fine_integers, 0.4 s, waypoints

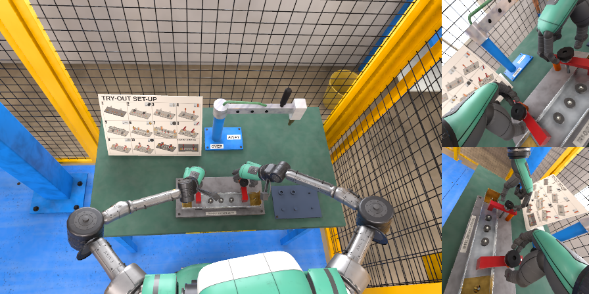R 469 -94 115, 0 -1 -100, 46 89 -1, 44, tips 15 17 125, 24 76 125, 6 76 126, -10 40 66, -21 39 60. L 468 98 118, 0 0 -100, -95 30 0, 43, tips 15 -18 124, 24 -76 125, 6 -76 125, -10 -40 66, -22 -39 59. Base. Camera 35 126 1336, 44 -10 -89, -5 -100 8
46930,-9353,11526,-7386,-30519,138,4367,1482,1728,12451,2355,7580,12532,648,7609,12551,-970,4016,6592,-2105,3878,5989,46753,9787,11765,-18561,25341,-27,4320,1535,-1772,12425,2422,-7611,12544,605,-7574,12514,-1010,-4014,6582,-2154,-3931,5919,0,0,0

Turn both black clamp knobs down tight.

47005,-9589,11452,2335,-31342,156,4327,1501,1698,12453,2355,7594,12533,647,7614,12548,-978,4013,6541,-2169,3891,5933,46808,9609,11751,-25185,18799,-68,4341,1522,-1775,12425,2421,-7615,12542,604,-7560,12512,-1012,-4019,6599,-2133,-3931,5920,0,-5,-3
